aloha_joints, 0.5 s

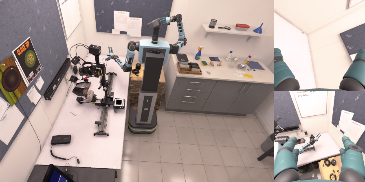R joints 79 34 -13 120 -75 86 -72, 340 -61 800, 24 91 -34, 96 -28 -6, 112, tips 19 -66 131, 19 66 131, -19 66 131, -19 -66 131. L joints -12 5 29 95 123 12 43, 469 562 264, 76 63 -14, 38 -26 89, 112, tips 19 94 113, 19 -94 113, -19 -94 113, -19 94 113. Torso joints 874. Base. Camera -1540 275 1461, 73 -7 -68, -1 -100 8
[-0.215, 0.095, 0.503, 1.655, 2.143, 0.217, 0.745, 1.00, 0.019, 0.094, 0.113, 0.019, -0.094, 0.113, -0.019, -0.094, 0.113, -0.019, 0.094, 0.113, 1.380, 0.595, -0.224, 2.091, -1.304, 1.508, -1.254, 1.00, 0.019, -0.066, 0.131, 0.019, 0.066, 0.131, -0.019, 0.066, 0.131, -0.019, -0.066, 0.131, 0.874, 0.000, 0.000, 0.000]

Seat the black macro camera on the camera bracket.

[0.015, 0.005, 0.746, 1.564, 2.105, 0.848, 1.179, 1.00, 0.019, 0.095, 0.113, 0.019, -0.094, 0.113, -0.019, -0.094, 0.113, -0.019, 0.094, 0.113, 1.379, 0.595, -0.223, 2.092, -1.304, 1.508, -1.255, 1.00, 0.019, -0.066, 0.131, 0.019, 0.066, 0.131, -0.019, 0.066, 0.131, -0.019, -0.066, 0.131, 0.874, 0.000, 0.000, 0.000]
